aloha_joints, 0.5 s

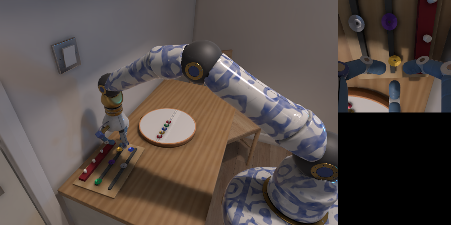R joints -6 55 -7 67 6 58 21, 650 22 51, 0 0 -100, 92 -38 0, 29, tips 0 -23 132, 20 11 133, -19 11 132. Torso joints 521. Base. Camera 204 462 626, 38 -72 -58, -88 -48 3
[-0.099, 0.964, -0.115, 1.173, 0.110, 1.010, 0.369, 0.20, 0.000, -0.023, 0.132, 0.020, 0.011, 0.133, -0.019, 0.011, 0.132, 0.521, 0.000, 0.000, 0.000]

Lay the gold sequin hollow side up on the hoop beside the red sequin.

[-0.091, 0.998, -0.109, 1.156, 0.116, 1.000, 0.365, 0.20, 0.000, -0.023, 0.133, 0.019, 0.012, 0.133, -0.019, 0.011, 0.132, 0.521, 0.000, 0.000, 0.000]
